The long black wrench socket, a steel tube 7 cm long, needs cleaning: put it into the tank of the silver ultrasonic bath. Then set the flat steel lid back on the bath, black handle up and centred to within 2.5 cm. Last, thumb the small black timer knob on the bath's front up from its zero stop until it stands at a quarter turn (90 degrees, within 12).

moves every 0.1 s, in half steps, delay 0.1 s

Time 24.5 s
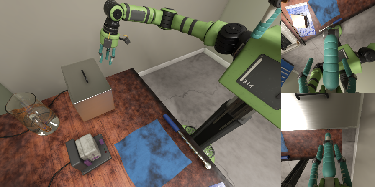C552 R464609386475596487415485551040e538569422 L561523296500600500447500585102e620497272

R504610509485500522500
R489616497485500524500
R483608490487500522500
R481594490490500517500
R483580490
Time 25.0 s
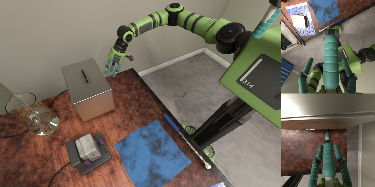C552 R465634388460589477418477553040e548567432 L561523296500600500447500585102e620497272

R486572491497500505500
R487562491
R488550495
R491534496
R495518497
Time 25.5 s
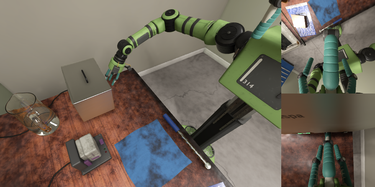C552 R462648386457587475419476554040e545573429 L561523296500600500447500585102e620497272

R498508499
hold
hold
hold
R500510498
R499520496e494504493
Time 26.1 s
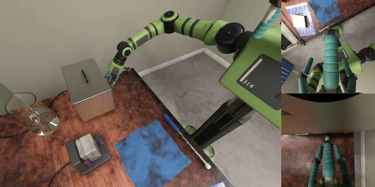C552 R461650386457587476419475554040e544575428 L561523296500600500447500585102e620497272

R501524496e494504493
R498522499
R498522500
R497526503
R496526507
